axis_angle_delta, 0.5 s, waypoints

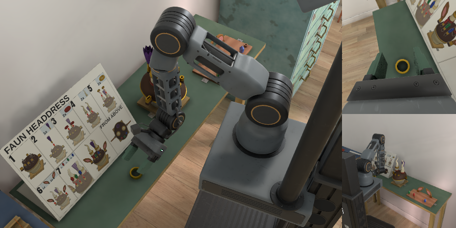R 400 170 69, 33 80 -50, 93 -37 0, 60. Base. Camera 32 754 1152, 24 -58 -78, -92 -38 0

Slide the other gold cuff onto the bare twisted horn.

position: 0.0 -0.1 -3.0; rotation: -0.67 0.20 -0.71 0.1
base: 0.0 0.0 0.0
